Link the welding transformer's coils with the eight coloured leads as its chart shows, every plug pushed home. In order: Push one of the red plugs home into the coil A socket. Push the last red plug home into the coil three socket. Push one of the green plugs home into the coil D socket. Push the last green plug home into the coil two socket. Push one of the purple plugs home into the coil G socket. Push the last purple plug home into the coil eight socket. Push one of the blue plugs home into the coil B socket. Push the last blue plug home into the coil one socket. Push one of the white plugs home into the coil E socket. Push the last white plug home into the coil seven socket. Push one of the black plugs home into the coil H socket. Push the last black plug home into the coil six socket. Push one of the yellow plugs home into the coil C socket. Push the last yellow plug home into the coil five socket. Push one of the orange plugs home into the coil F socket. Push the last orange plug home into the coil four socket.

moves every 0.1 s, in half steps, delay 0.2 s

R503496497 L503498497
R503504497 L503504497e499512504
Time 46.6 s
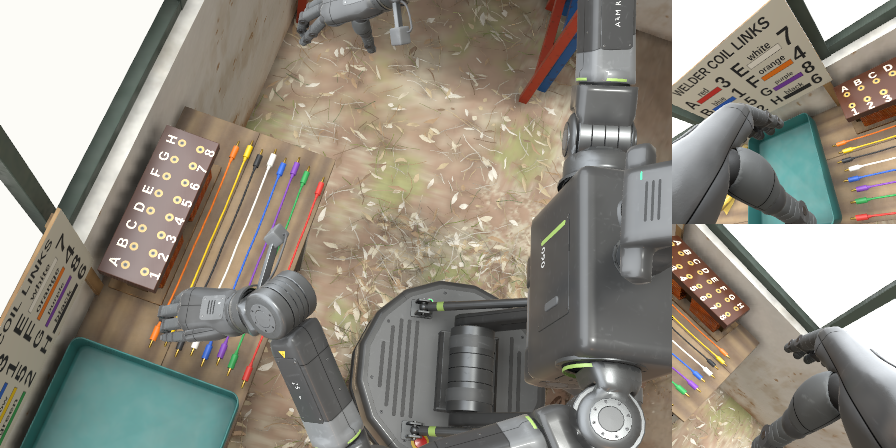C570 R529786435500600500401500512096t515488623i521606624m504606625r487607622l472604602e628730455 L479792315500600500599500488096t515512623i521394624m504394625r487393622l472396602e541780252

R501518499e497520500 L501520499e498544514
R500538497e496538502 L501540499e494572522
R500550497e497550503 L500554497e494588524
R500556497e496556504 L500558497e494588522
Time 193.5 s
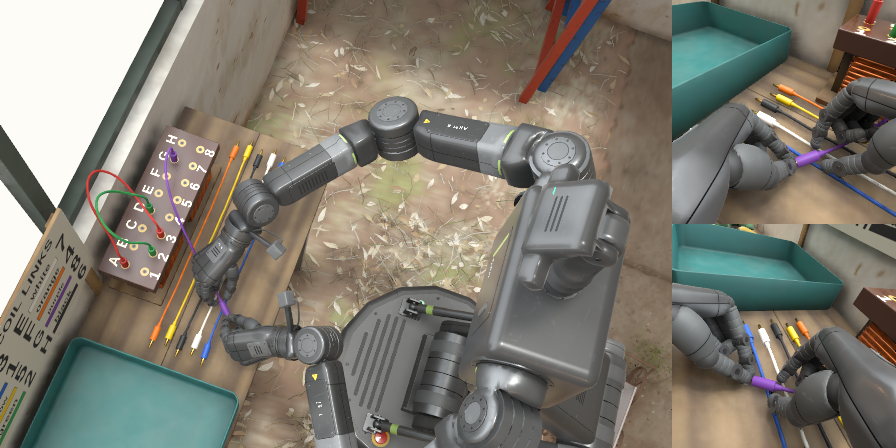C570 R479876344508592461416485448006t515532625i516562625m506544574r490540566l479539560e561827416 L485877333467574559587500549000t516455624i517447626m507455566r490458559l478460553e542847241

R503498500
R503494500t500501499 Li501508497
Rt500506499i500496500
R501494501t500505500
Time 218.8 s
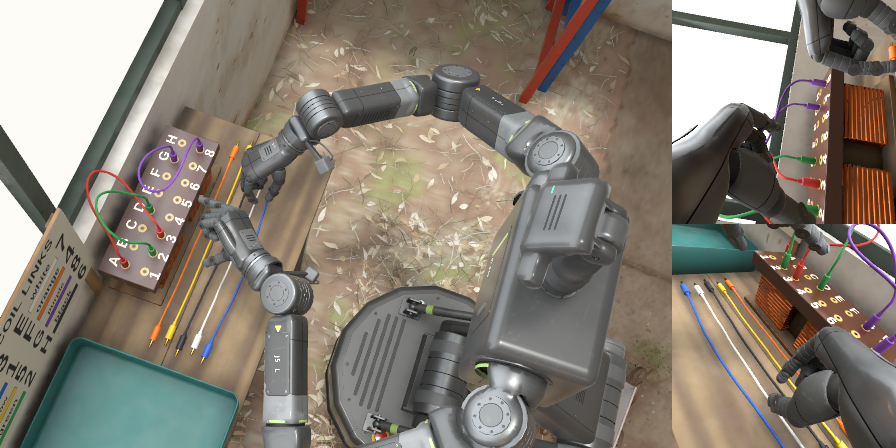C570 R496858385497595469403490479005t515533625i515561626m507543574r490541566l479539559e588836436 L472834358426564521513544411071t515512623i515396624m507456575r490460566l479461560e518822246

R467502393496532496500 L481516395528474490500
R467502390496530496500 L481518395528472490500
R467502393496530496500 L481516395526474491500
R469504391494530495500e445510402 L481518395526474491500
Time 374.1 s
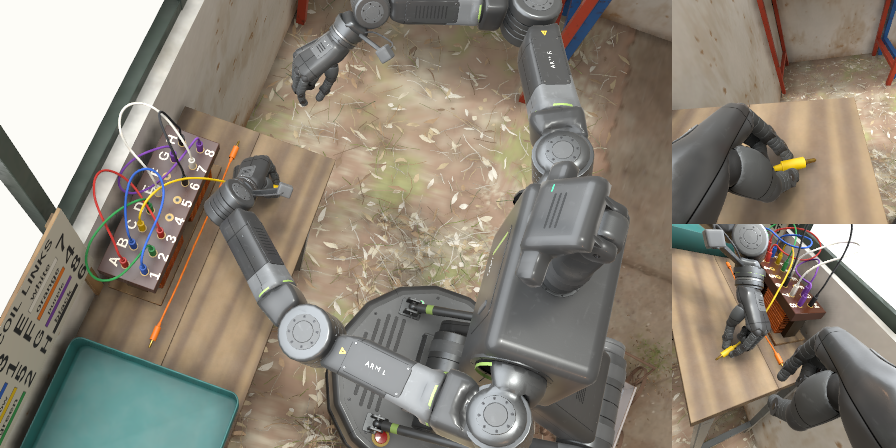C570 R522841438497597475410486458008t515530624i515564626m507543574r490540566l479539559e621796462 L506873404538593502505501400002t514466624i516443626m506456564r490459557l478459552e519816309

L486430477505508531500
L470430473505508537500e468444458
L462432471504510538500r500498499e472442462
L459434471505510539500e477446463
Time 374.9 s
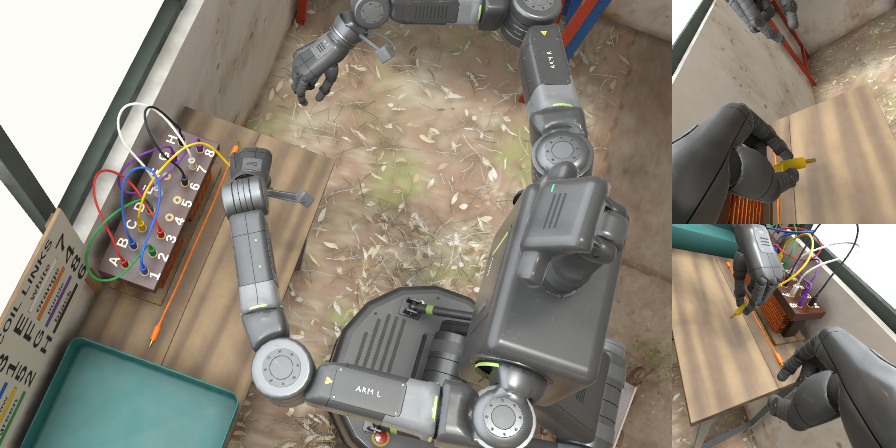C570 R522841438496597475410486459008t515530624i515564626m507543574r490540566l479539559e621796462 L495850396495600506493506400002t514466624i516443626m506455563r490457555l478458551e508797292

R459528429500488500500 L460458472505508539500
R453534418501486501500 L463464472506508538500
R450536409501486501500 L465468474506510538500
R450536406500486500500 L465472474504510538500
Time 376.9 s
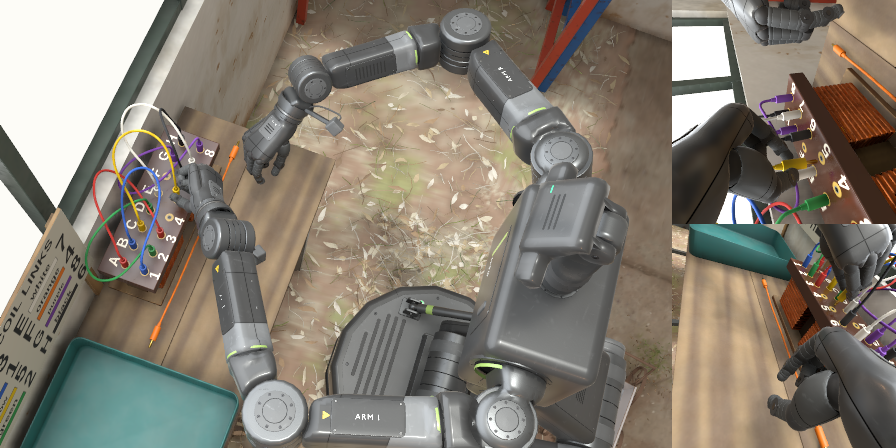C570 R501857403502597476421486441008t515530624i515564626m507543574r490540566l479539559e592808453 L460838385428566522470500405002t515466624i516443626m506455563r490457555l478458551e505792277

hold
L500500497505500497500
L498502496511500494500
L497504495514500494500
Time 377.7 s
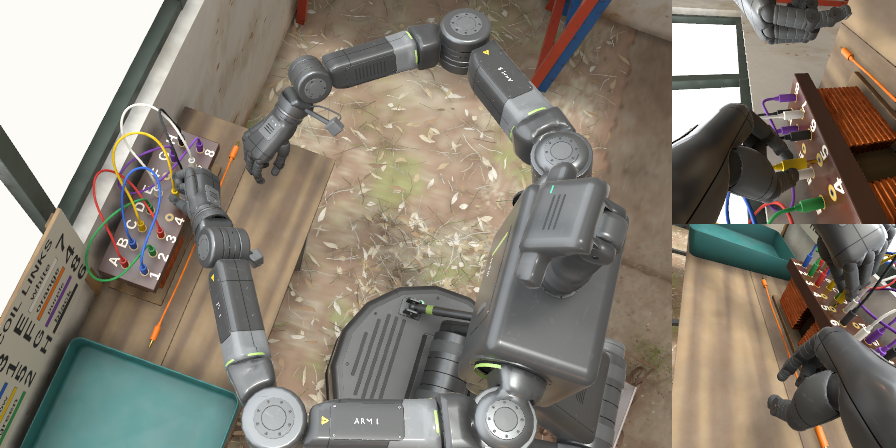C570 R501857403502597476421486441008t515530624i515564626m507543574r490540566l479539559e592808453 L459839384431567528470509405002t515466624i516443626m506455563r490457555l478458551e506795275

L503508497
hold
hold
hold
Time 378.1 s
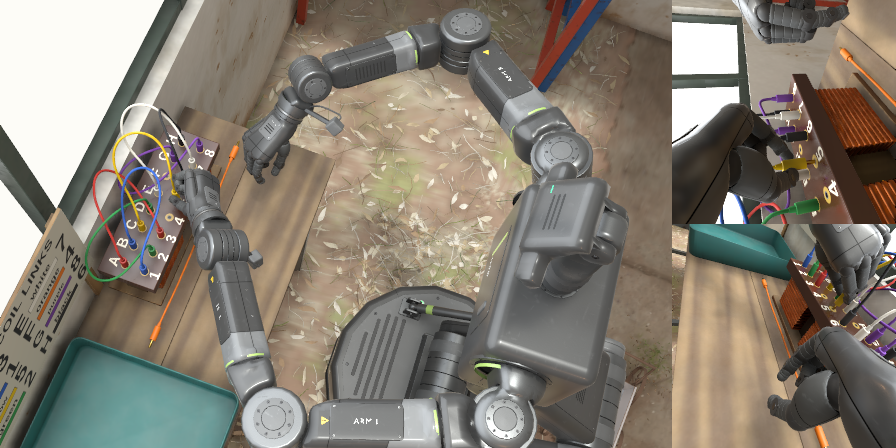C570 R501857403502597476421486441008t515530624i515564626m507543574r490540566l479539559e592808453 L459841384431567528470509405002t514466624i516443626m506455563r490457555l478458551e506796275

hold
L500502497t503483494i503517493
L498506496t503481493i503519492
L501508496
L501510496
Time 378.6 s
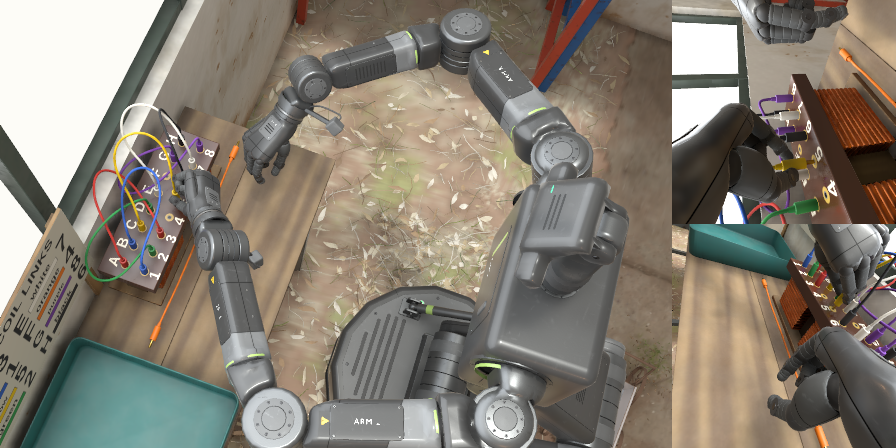C570 R501857403502597476421486441008t515530624i515564626m507543574r490540566l479539559e592808453 L459841384431567528470509405002t514465624i517443626m506455563r490457555l478458551e506796275

L501508496
L500508497t504482494
hold
hold
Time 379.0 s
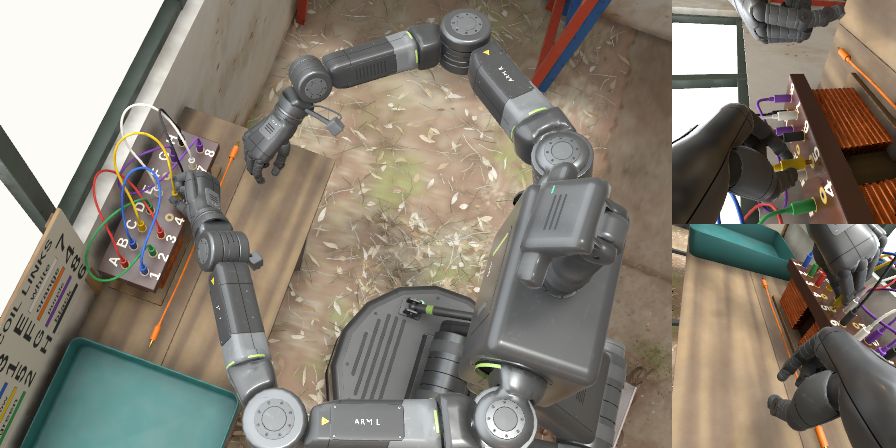C570 R501857403502597476421486441008t515530624i515564626m507543574r490540566l479539559e592808453 L459842384431567528470509405001t514465624i516443626m506455563r490457555l478458551e506797275

L501502496
hold
hold
Lt502491498i502510497
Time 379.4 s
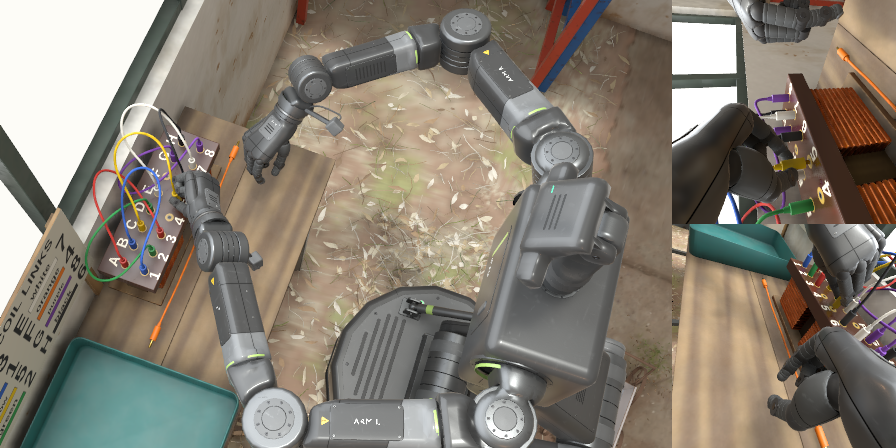C570 R501857403502597476421486441008t515530624i515564626m507543574r490540566l479539559e592808453 L459842384431567528470509405002t514465624i516443626m506455563r490457555l478458551e506797275

Lt500501500i500501500
Li500499500
Lt500502500i499499500
Li500498500
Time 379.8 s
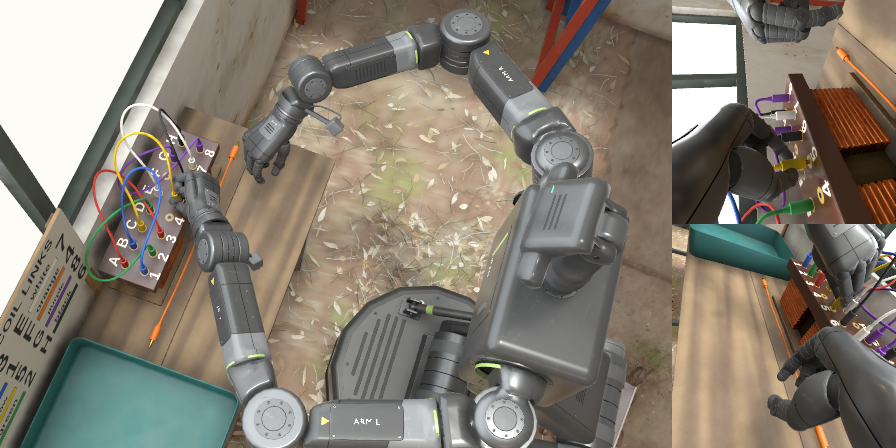C570 R501857403502597476421486441008t515530624i515564626m507543574r490540566l479539559e592808453 L459842384431567528470509405003t514467624i516442626m506455563r490457555l478458551e506797275

Lt501503500i500498500
Lt500502500i500498499
Lt500501500
hold
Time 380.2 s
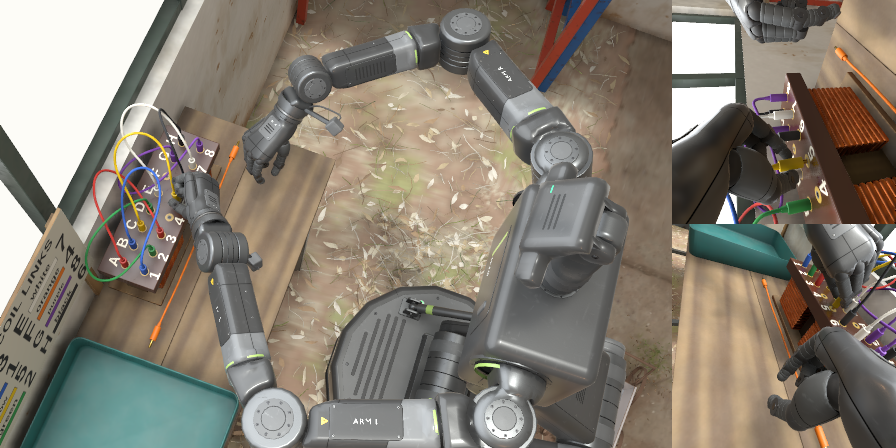C570 R501857403502597476421486441008t515530624i515564626m507543574r490540566l479539559e592808453 L459843384431567528471509405007t514469624i516440626m506455563r490457555l478458551e506797275

hold
L501492499499500504500i499499500m500501504r500502504l500501503
L503484500495500509500t501500500
L504478498491500510500i500499500m500501507r500502507l501502506e498480509
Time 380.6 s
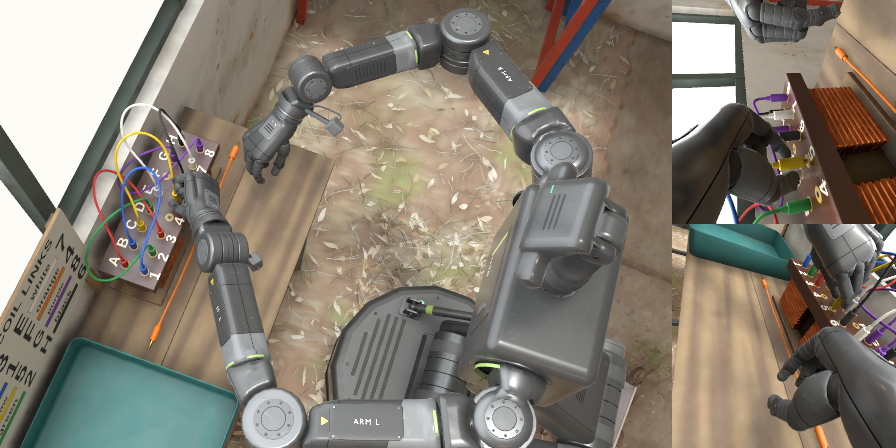C570 R501857403502597476421486441008t515530624i515564626m507543574r490540566l479539559e592808453 L459843384431567528471509405008t514469624i516439625m506455563r490457556l478458551e506797275

L503476500489500512500m500500504l500501503
L503480500492500509500l500500503
Lm500500502r500500502l500500502
Lm500500502r500500502
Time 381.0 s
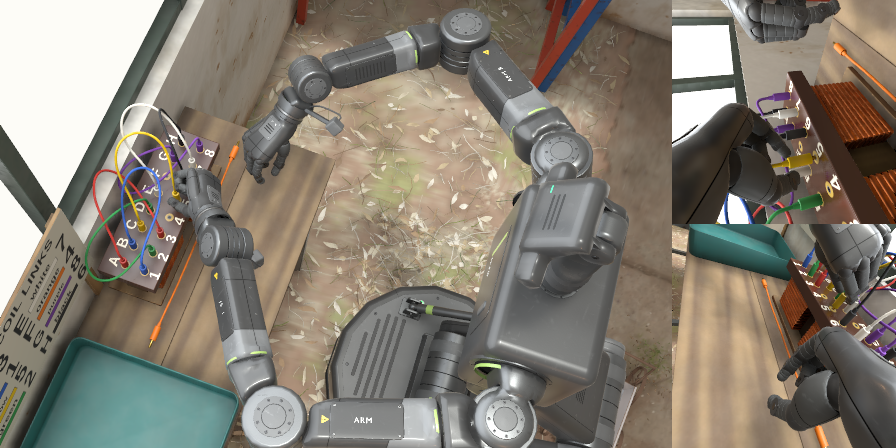C570 R501857403501597476421486441008t515530624i515564626m507543574r490540566l479539559e592808453 L459839384426563524470501405008t515469624i516437625m506456569r490459563l478460556e506794276

Lm500500502r500500502
Lt500495500i500504500m500500504r500500502l501501502
hold
Lt500495500i500504500
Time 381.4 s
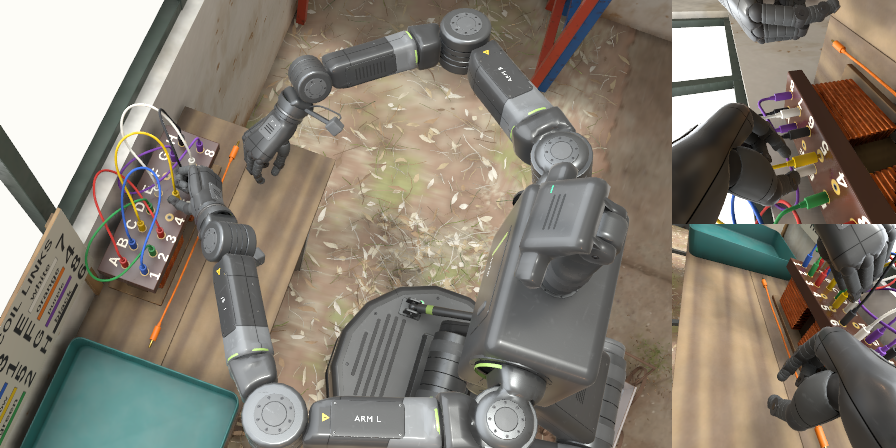C570 R501857403502597476421486441008t515530624i515564626m507543574r490540566l479539559e592808453 L459838384426563523470500405007t515468624i516438625m506456572r490460565l478460559e506794276

Lt500496500i500505500
Lt500496500
L501498496t500496500i501505500
Lt501497499i501504499
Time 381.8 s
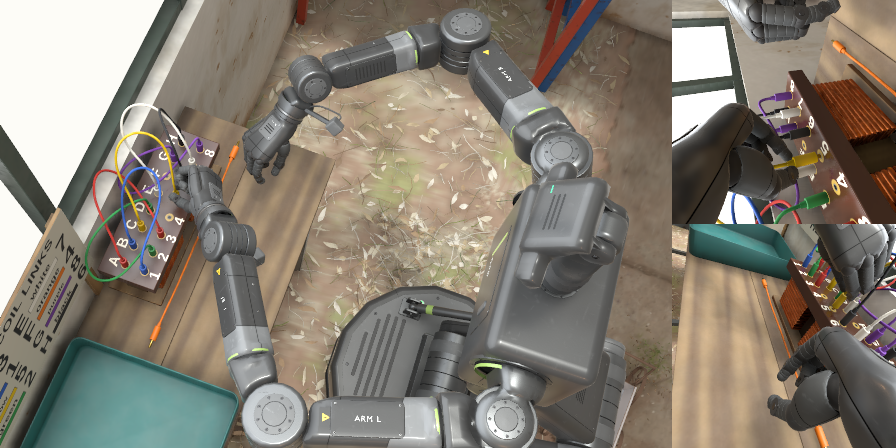C570 R501857403502597476421486441008t515530624i515564626m507543574r490540566l479539559e592808453 L459838384426563523470500405000t515463625i516443626m506456574r490460566l479461560e506794276

Lt501489496i502512496m500500498r500500498l500500498
Lt502482493i503519492m500500497r500500497
Lt502480492i504521491m500500497l501500497
Lt502480492m500500497r500500497l501499497
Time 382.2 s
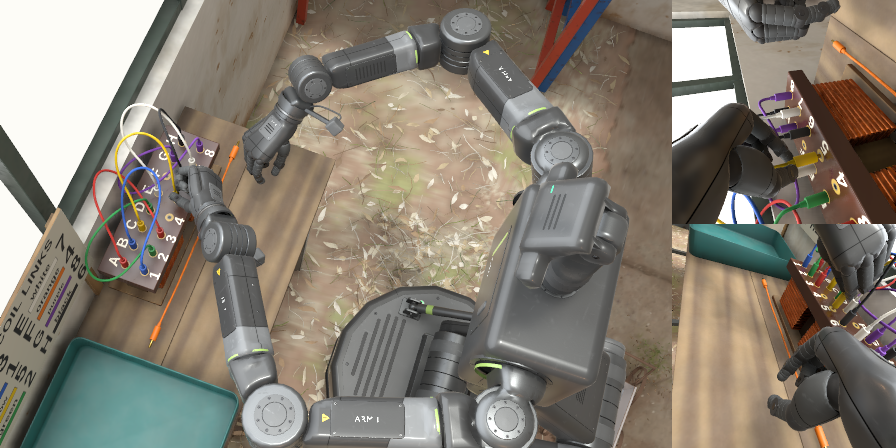C570 R501857403502597476421486441008t515530624i515564626m507543574r490540566l479539559e592808453 L459838384426563523470500405000t515461624i516445626m506456573r490460565l479461558e506794276

L501502496m500500497r500500497
L501506496t502479492i504521491m500500497r500500497l500500498
L501510496t502478491i504522490m500500497r500500497l500500498
L500514494m500500497l500500498
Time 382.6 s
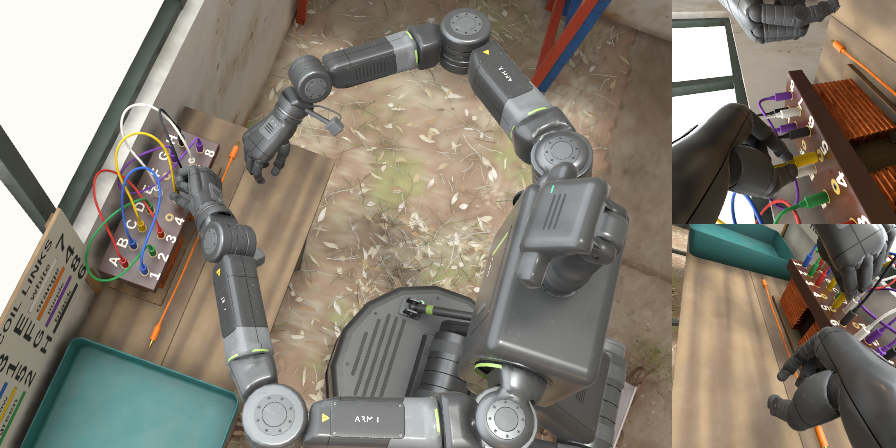C570 R501857403501597476421486441008t515530624i515564626m507543574r490540566l479539559e592808453 L459838384426563524470501405000t515461624i516445626m507456569r490460561l479460555e506794276

L500516492m500500497r500499497l500499498
L499520489m500500497l500499498
L499524489
L498526490m500499498r500499498l500499499
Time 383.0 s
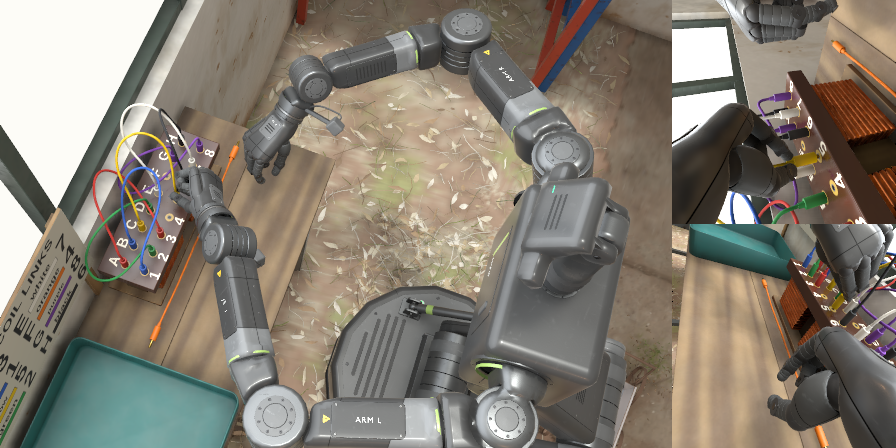C570 R501857403501597476421486441008t515530624i515564626m507543574r490540566l479539559e592808453 L459839384426562525470501405000t514460624i517445626m507456565r490459558l478459552e506795275

L498526493
L497524495
Lm500500499r499499499l500499499
hold
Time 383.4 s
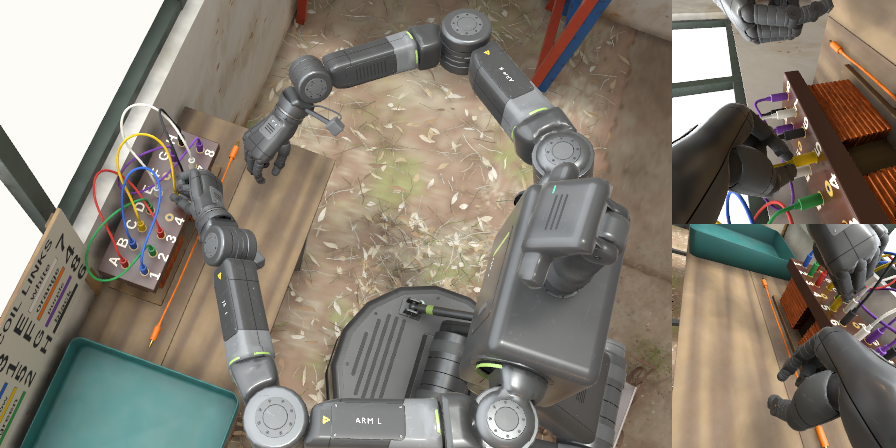C570 R501857403502597476421486441008t515530624i515564626m507543574r490540566l479539559e592808453 L459840384426562525470502405000t514460624i517445626m507455563r490458556l478459552e506796275

hold
R499498501501508499500t500501500i500498499 L501506496t503482492i503520491m500500501r500500501l500501501
R496498504501520499500t501505499i501493498m500500499r500500499l500501499 L501496499t502492497i501510496m500500502
R495498509503530497500t500501500i500499500m500500501r499500500l500501500 L501494499t501504500i499498499m500501506r500502506l501503505
R495498512504536496500t500504499i500497499m500500499r500500499 L505494497i499497500m500503509r500502509l501502507
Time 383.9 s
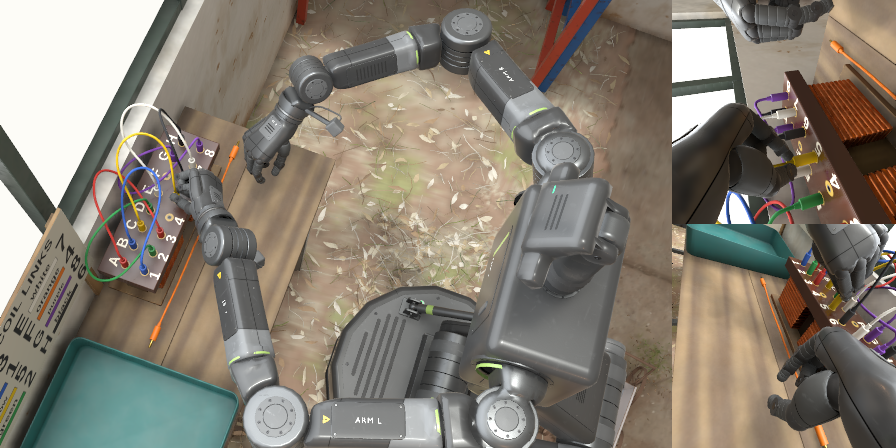C570 R500857403500597476416487448004t515533624i516560624m507543573r490541566l479539559e592807453 L459840384426563524470501405000t515461624i517445626m507455564r490458557l478459552e506795276

R496498513505538494500t501507498i501494498m500500497r500500497l500500498 L519480490499500501500t500509500i499492500m500501505
R495500512505540494500t500498501i500503501m500500501r500500501l500500501 L539464484t500505500i499495500m500500502l501500504
R494500513504540496500i499505502 L558450474501496499500m500500502r500500502
R491500513504540496500r500500502 L566448465504490493500m500500502
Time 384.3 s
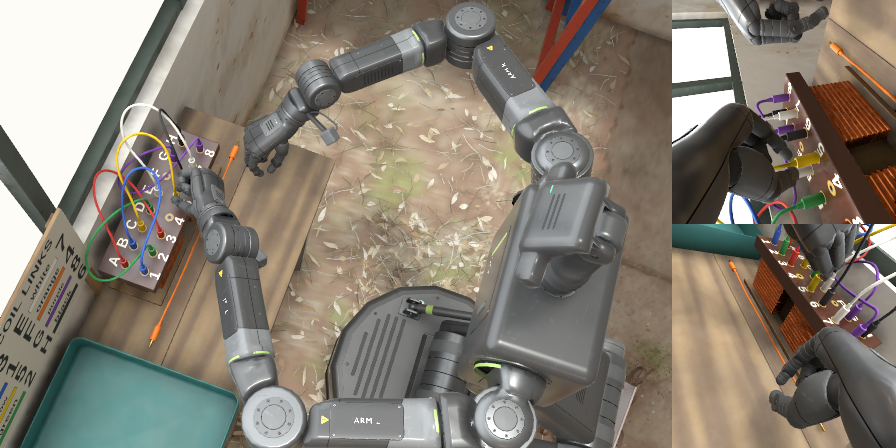C570 R499858406499598479406492467000t516537623i516557624m507543572r490540564l479539558e594804455 L462837383426563523470500405006t515468624i516438625m507457571r490460565l479461559e506794274

R487502515504540496500e487490496 L549466458506480487500m500500502
R484504515505540494500 L523490453508470483500m499499502
R482504517505540494500 L502508453510466480500
R481506515505540494500 L496512453512466478500i500501500
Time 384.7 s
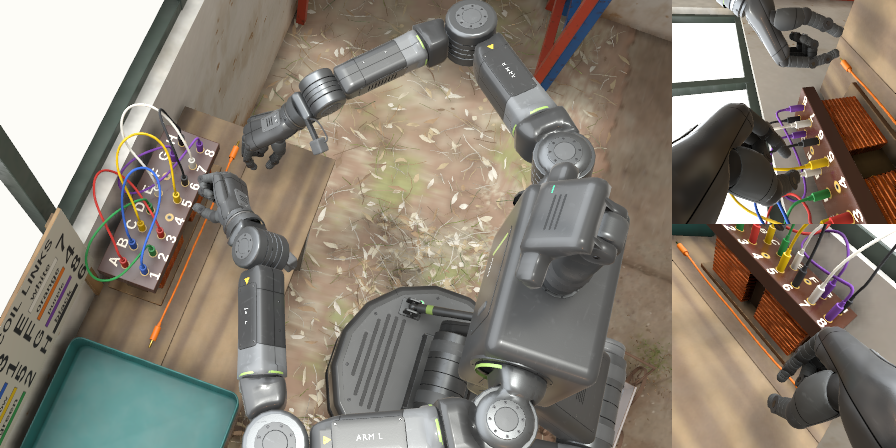C570 R496858410497598483400496497007t515531625i515563626m507543575r490540566l479539560e593802454 L472831374429568515485506401007t515468624i515437625m506457574r490460566l479461560e506795266

R480504517505540497500 L496512453512466478500
R477506520505538497500 L496512453510464480500e506514478
R469518520504534496500 L498514455510464480500
R460530521504528496500 L493514454510464480500
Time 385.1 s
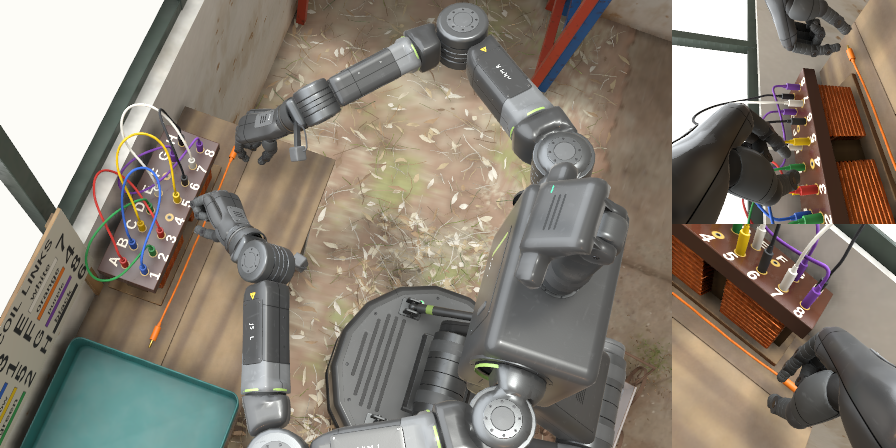C570 R492860414496599486402498520007t515531625i515563626m507543575r490540566l479539560e589804452 L471834366436577506507514401007t515468624i515438625m506456574r490460566l479461560e507800261

R458538516503518497500 L492518455509466478500
R463536515 L489518455510466480500
R478522510 L491520457510466480500
R492508503 L489520455510466480500
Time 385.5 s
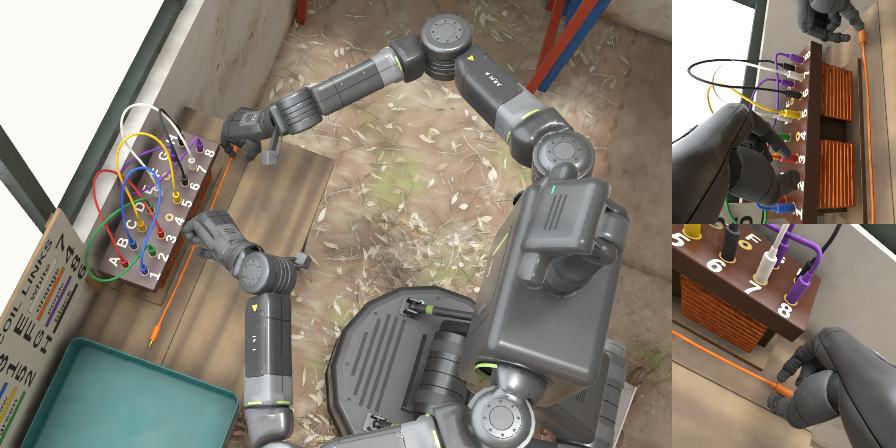C570 R484868418497599488406501533007t515531625i515563626m507543575r490540566l479539560e581807447 L469838356449586497535518408006t515468624i515438625m506456574r490460566l479461560e509803257

L488522457510466480500
L486524455510466480500
L485528457512466478500
L481528456512466478500
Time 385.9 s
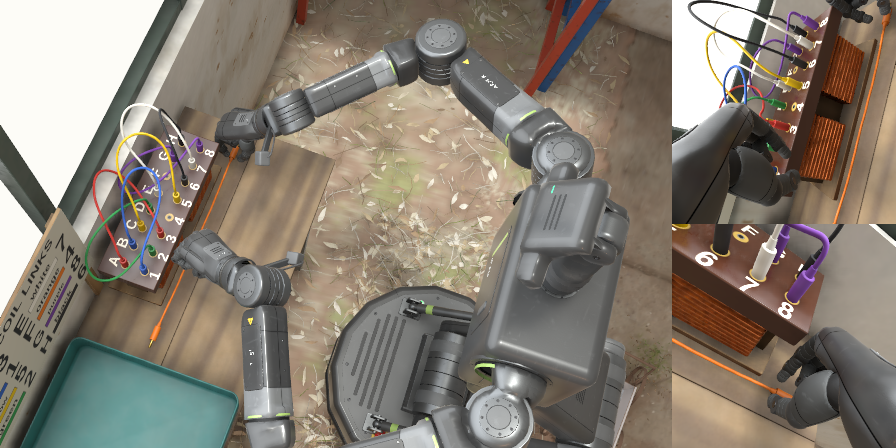C570 R483868418496599488406500533007t515531625i515563626m507543575r490540566l479539560e581808447 L468843349461592494555518418006t515468624i515438625m506456574r490460566l479461560e511807253

L479530457509466478500e505510488
L478530459510466480500e505508488
L478534459510466480500
L478534456510464480500
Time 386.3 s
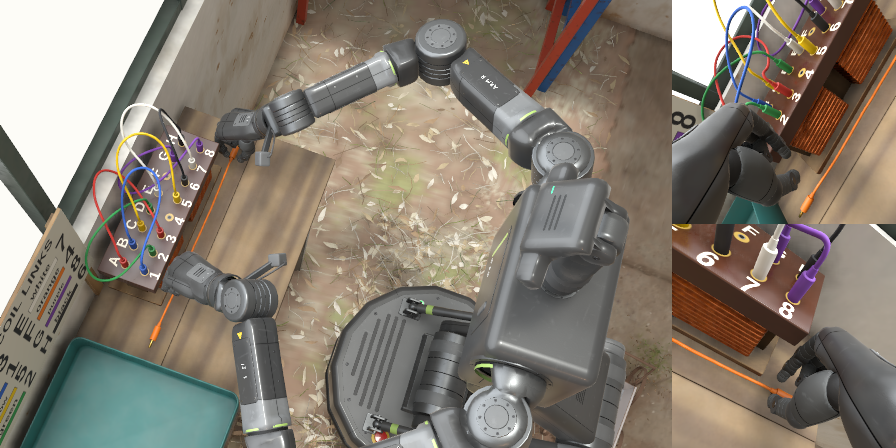C570 R483868418496599488406500533007t515531625i515563626m507543575r490540566l479539560e581808447 L464849340476597493574514435006t515468624i515438625m506456574r490460566l479461560e512809250

L479534457510466480500
L478536459510466480500
L471544463509468481500
L465548474508472483500
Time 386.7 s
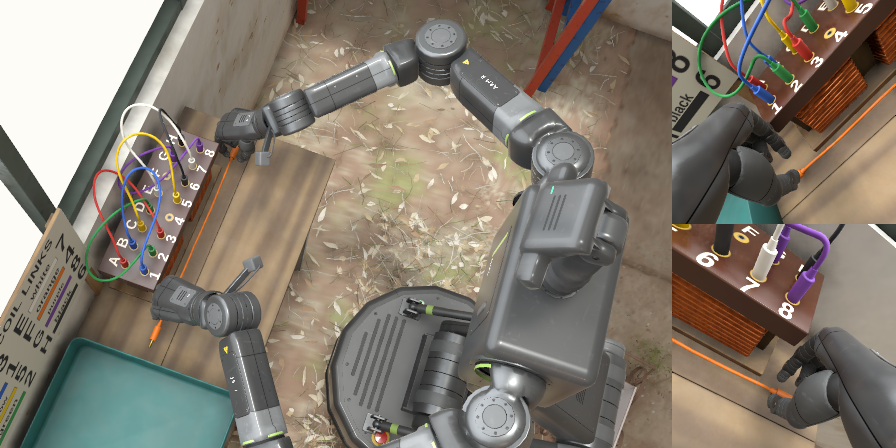C570 R483868418496599488406500533007t515531625i515563626m507543575r490540566l479539560e581808447 L460857332492600497589506455006t515468624i515438625m506456574r490460566l479461560e514812248

L464550489504484490500
L468544503
L480528504
L493510502501500501500
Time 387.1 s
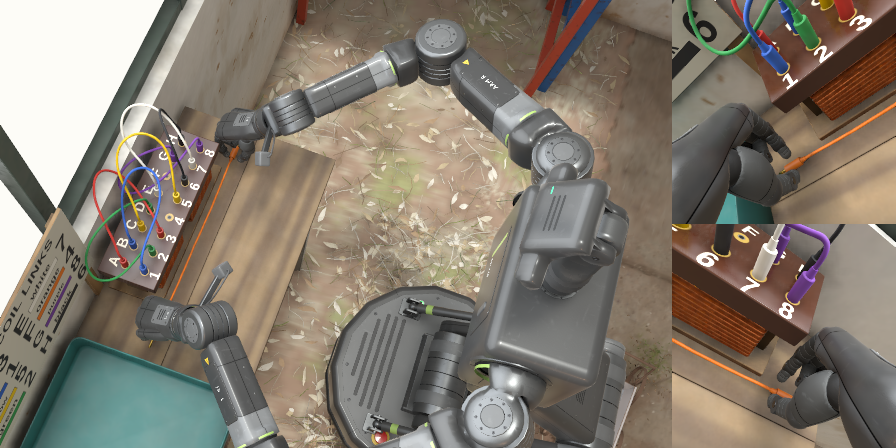C570 R483868418496599489406500533007t515531625i515563626m507543575r490540566l479539560e581808447 L453866329500600500594500467006t515468624i515438625m506456574r490460566l479461560e514816251

hold
L501496499
hold
hold
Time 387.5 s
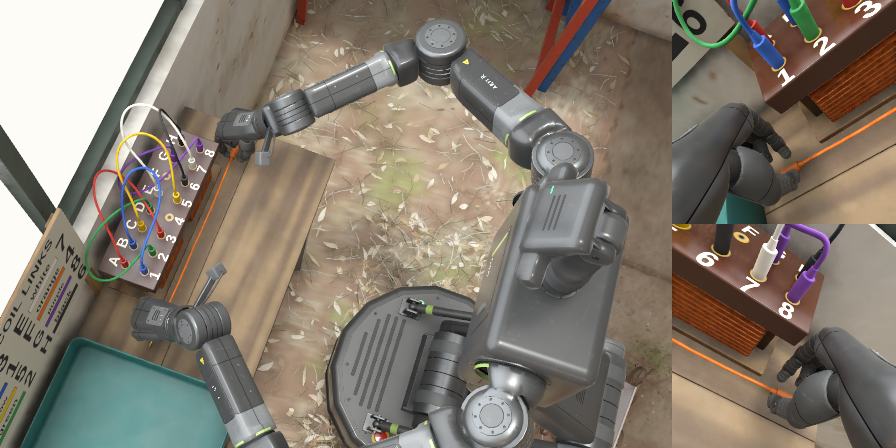C570 R483868418496599489406500533007t515531625i515563626m507543575r490540566l479539560e581808447 L452868330500600500594500467006t515468624i515438625m506456574r490460566l479461560e514816252

hold
R503498500 L501496501
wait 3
R496514502 L497514503
R489528503 L493530505
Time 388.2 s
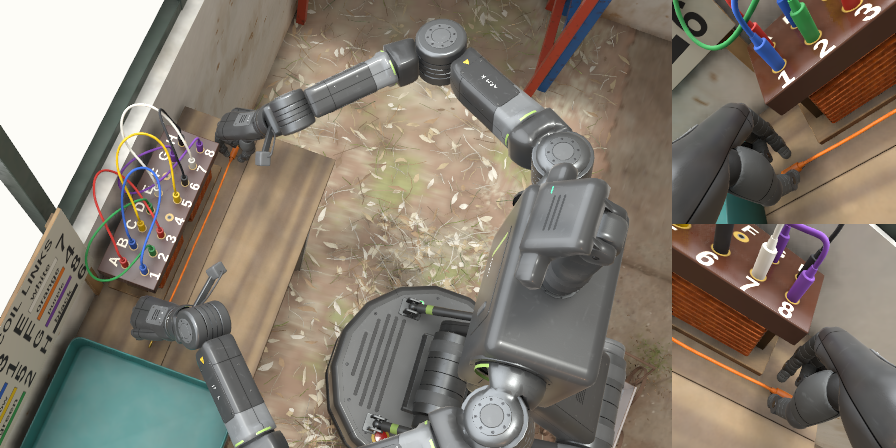C570 R483868418496599488406500533007t515531625i515563626m507543575r490540566l479539560e581808447 L452868330500600500594500467006t515468624i515438625m506456574r490460566l479461560e514816252

R489534503 L495536503e499508513
R493528502 L496530502
R499524501 L499522499
R504520498t500504500i501497500 L505520497t500499500i500503500
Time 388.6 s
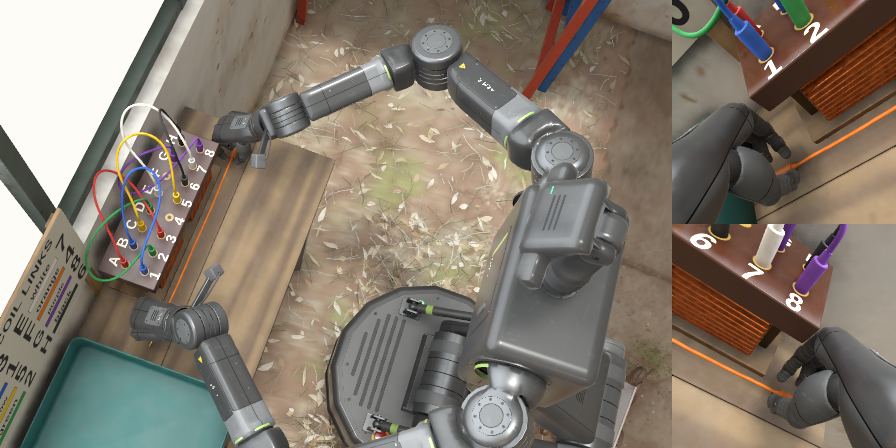C570 R481875419496599488406500533007t515531625i515563626m507543575r490540566l479539560e579811445 L450874331500600500594500467006t515468624i515438625m506456574r490460566l479461560e514818254

R524512492t500505499i501496499m500500499r500500499l500500499e512502508 L524510492i500502500
R544504483t500503500i500498500r500499500l500499500e527498518 L543502485t500495499i501506498m500500498r500500498l500500499
R561498480t500503499i500497499r500500499e538498523 L558498477t500498501i500501500m501500500r501500500l500501500
R565496478t501506498i501493498m500500497r500500498l500500498e541500523 L565498475t500498499i500503499r500500499l500500499
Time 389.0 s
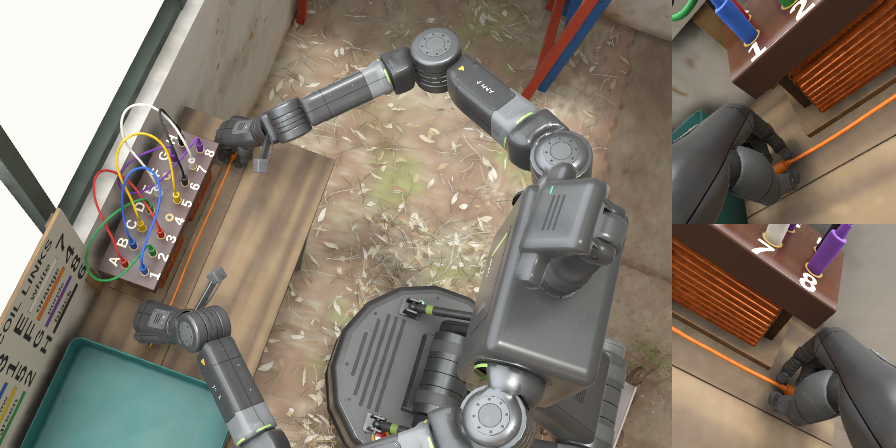C570 R486877417496599489406500533001t515535624i516560626m507543574r490540566l478539560e581812446 L456877329500600500594500467002t515466624i516443624m506456573r490460565l479461559e516820251

R568498478t500499500i500499500m499500500r500501500l501500500e542500522 L567498476t500501501i500498501m500500501r500500501l500500501
R568500478r500500501 L568500475t500498500i500501500
R567500476m500500502l500500501 L565498475t501494499i501505499m500500498r500500498l500500499
R565498478 L565500475t501492498i501508498m500500497r500500497l501500497
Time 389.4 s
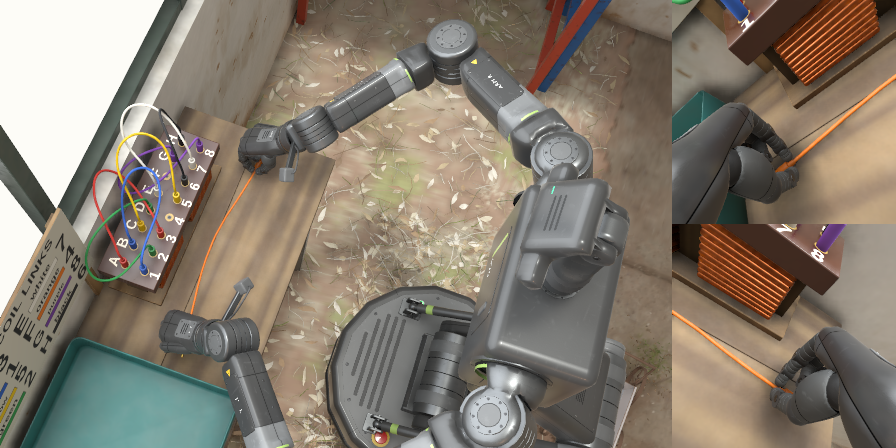C570 R498877413496599489406500533000t516536624i516557625m506543573r490540565l479539559e590812451 L467876325499600500594501467002t515465624i516442625m506456574r490460566l479461560e520820243

R558498480 L557498478t500494498i501506498m500500497
R549496485t500497500i500503500 L547498483t500498499i500502499
R528490490i500504500 L528490490t500501500i500498500m500500501r500500501l500500501
R512480495 L512480495t500504501i500496501m500500502
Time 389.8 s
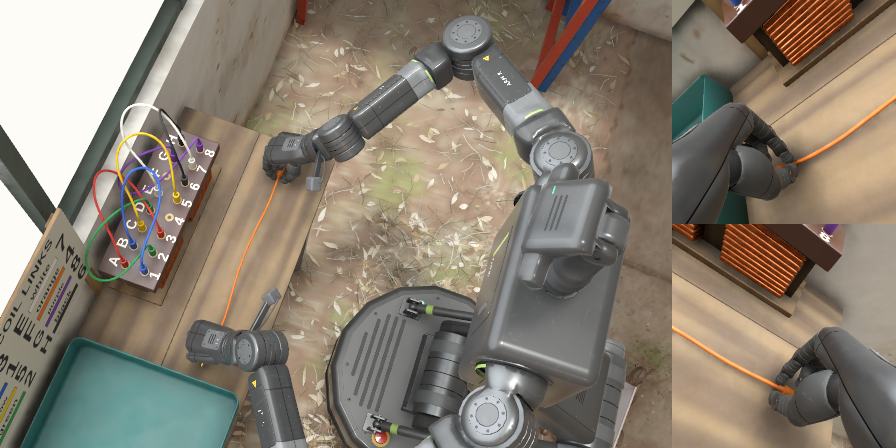C570 R509877409496599489406500533002t515534624i516559625m506543574r490540566l478539560e597812453 L478876321499600500594501467000t516460623i517447624m506456571r490460563l479461557e523821236

R501464499i499502500 L501464499t500504501i500496501
R500452500e498472509 L500452500t500506501i499494501m500500501r500500501l500500501
R501450499e498474509 L500450500m500500501r500500501l500500501
R503458500 L501458499i499496501r500500501l500500501e490478499
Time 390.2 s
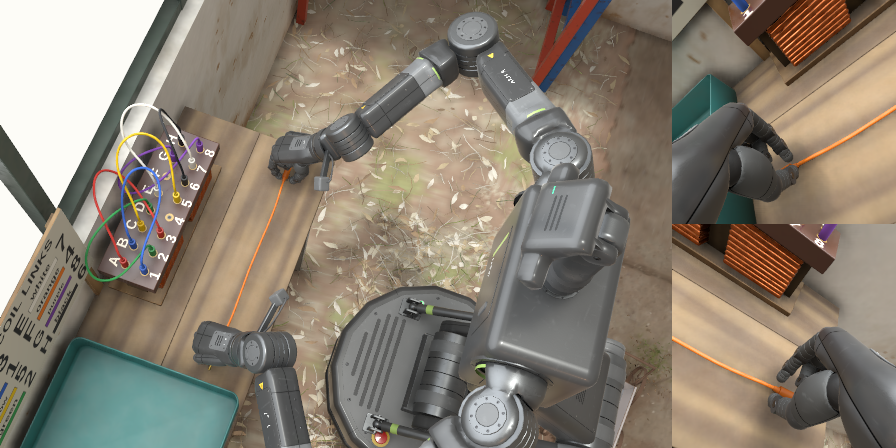C570 R510871409496599488406500533006t515532624i515562625m506543574r490540566l478539560e598810455 L479871320500600500594500467000t516465624i516442625m506456573r490460564l479461558e523819235

R503474500 L503476500t499502500r500500501
R500488500 L501488499
hold
hold
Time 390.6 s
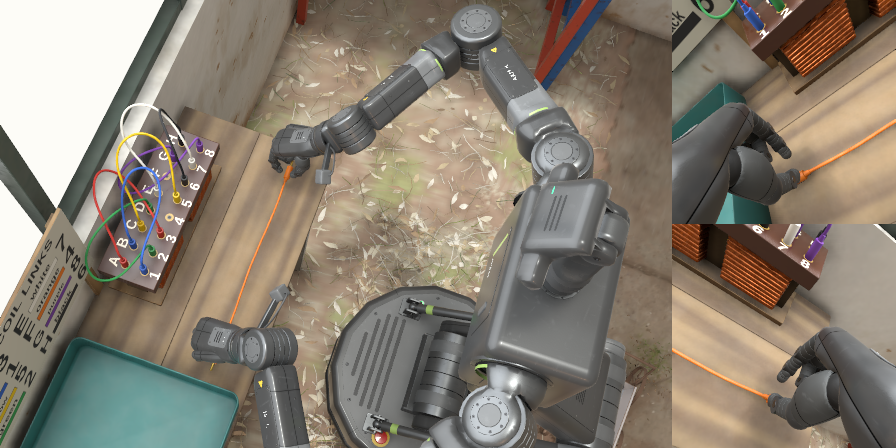C570 R511866409496599489406500533006t515532624i515562625m506543574r490540566l478539560e598807455 L479866320500600500594500467006t515468624i516438626m506456574r490460566l479461559e522816234

hold
hold
hold
R505500510492500503500t500504500i501495500 L512492529503500500500
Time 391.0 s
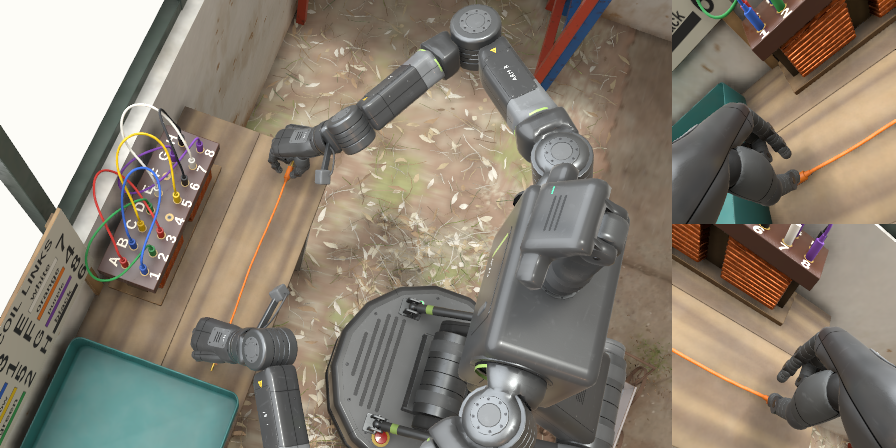C570 R511866409496599488406500533006t515532624i515562625m506543574r490540566l478539560e598807455 L479865320500600500594500467006t515468624i516438626m506456574r490460566l479461559e522816234

R507504519483498507500 L522488560507498498500
R510510531475498510500t500504500i501495500 L533482589511498497500
R513512536469498510500t499504500i500495500 L537478600512498495500
R515512540465498512500i500495500 L540478608515500495500e475518582
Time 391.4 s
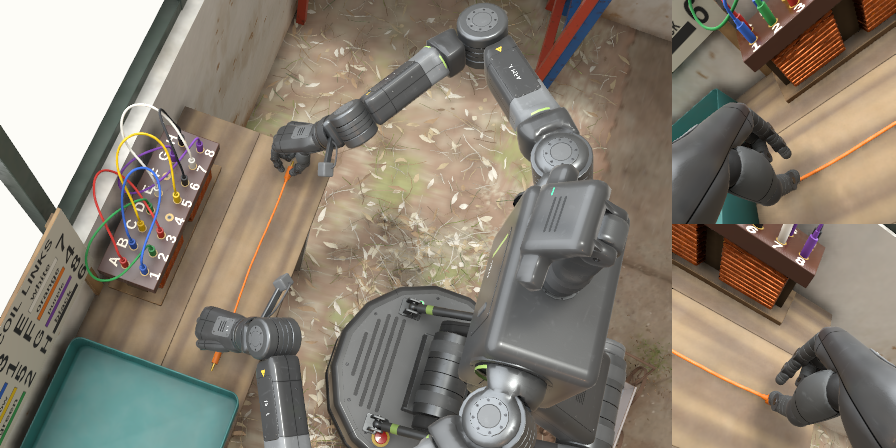C570 R511867412493598479405500532000t515536624i516558626m506543574r490540566l478539560e604807457 L483864329501600504595500468006t515468624i516438626m506456574r490460566l479461559e519818241

R515512540464498513500t500504500i501495500 L541478610515498495500e478516588
R513512539464496513500t500504500i500496499 L541482607515498495500e485518589
R515512537465496512500t500504500 L540486605514498496500e491520591
R510510536468498512500t500501499i500497499 L538492601514500496500e496520588
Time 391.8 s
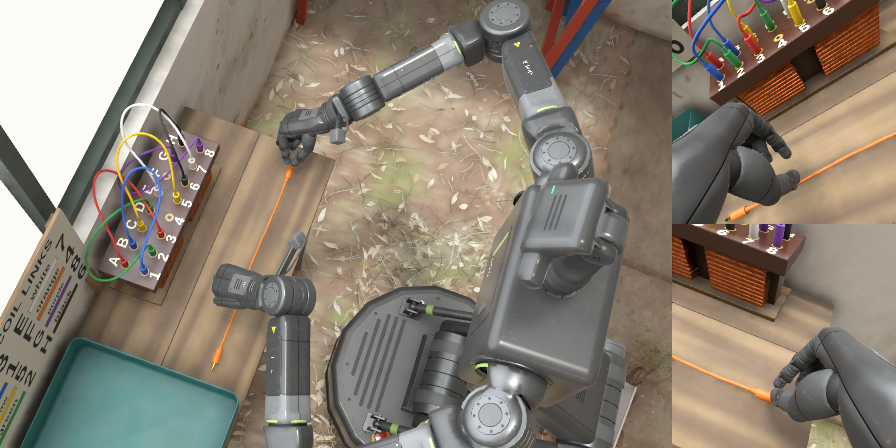C570 R514870419486588454405500530000t515540624i516552626m506543574r490540566l478539560e614805460 L491860354505599515595500469006t515468624i516438626m506456574r490460566l479461559e515822258

R509510532472500510500t501504498i501494498m500500498r500500499l501500499 L538494601514500496500e501518586
R507508525478500507500m500500497r500500497l501500498 L538496601515498495500e506518586
R507504519482500505500m500500497l501500497 L540500603515498495500e512518589
R505502510488500505500m500500497r500500497 L540504605515498495500e518518588
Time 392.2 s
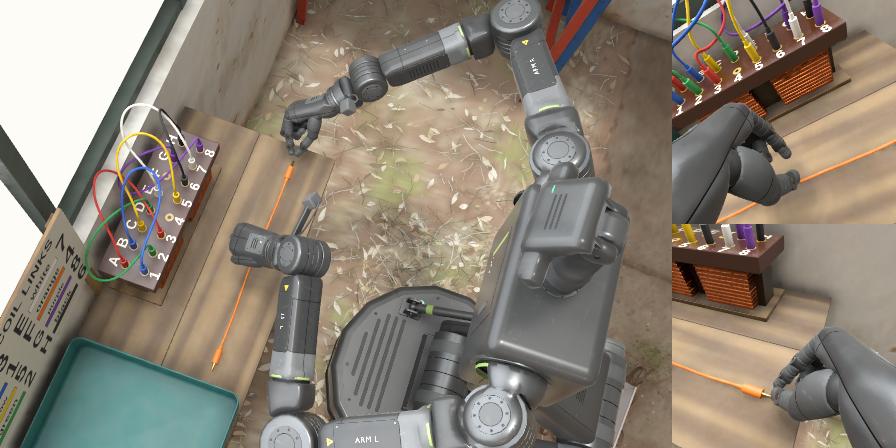C570 R515872425481578440405500530000t515540624i517551625m506543573r490540565l479539559e619805460 L498859373507597523595500469006t515468624i516438626m506456574r490460566l479461559e515826275

Rm500500497r500501498l500501498 L540506605514498496500e522516589
Rr500501498 L537512600514498496500e527514583
Rl500501499 L535522590513500498500e530516575
L526534567508500500500e529516555
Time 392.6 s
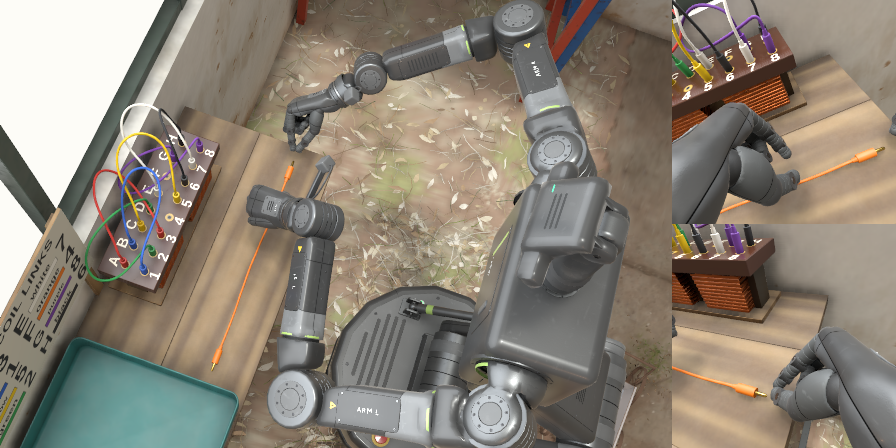C570 R516872426480574436405500530000t515540624i517551625m507543569r490541562l479540556e620808460 L505861394510594532596500470006t515468624i516438626m506456574r490460566l479461559e519829293

Rt501503499i501496499 L516542542
L505532518
hold
Rt500503499
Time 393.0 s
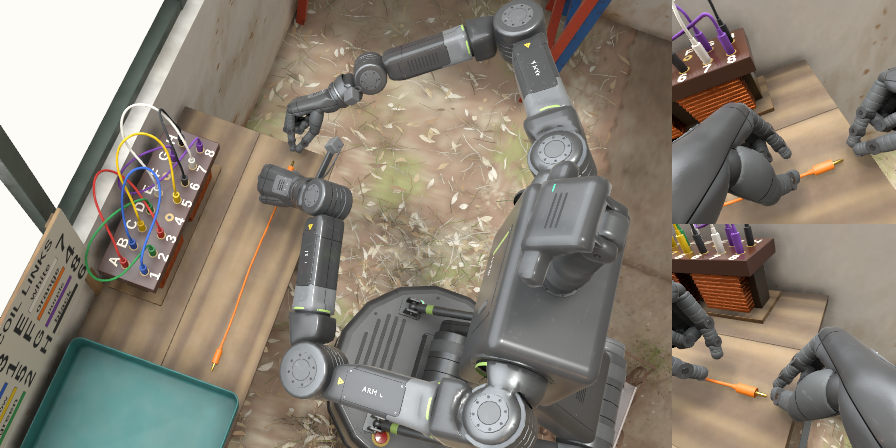C570 R516872426480574436405500530000t515540624i517551625m507543569r490541561l479540555e620808460 L509868405511593535596500470006t515468624i516438626m506456574r490460566l479461559e524832301

hold
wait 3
R501496496 L501498496
Ri500497499
hold
